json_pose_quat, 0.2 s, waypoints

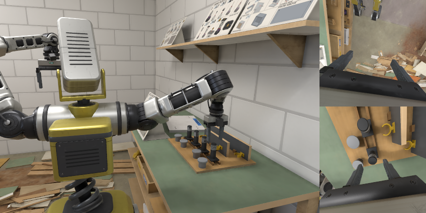R 162 -603 984, 0 0 -100, 0 -100 0, 58. L 373 153 1246, 0 0 -100, 0 100 0, 110. Base. Camera -717 -64 1371, 94 -26 -22, -27 -96 1
{"right": {"position": [0.162, -0.603, 0.984], "rotation": [0.002, 1.000, 0.001, 0.000], "gripper": 0.058}, "left": {"position": [0.373, 0.153, 1.246], "rotation": [0.000, -0.001, 1.000, -0.001], "gripper": 0.110}, "base": [0.000, 0.000, 0.000]}

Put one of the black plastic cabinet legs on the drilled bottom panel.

{"right": {"position": [0.164, -0.603, 0.961], "rotation": [-0.003, 1.000, 0.005, 0.000]}}
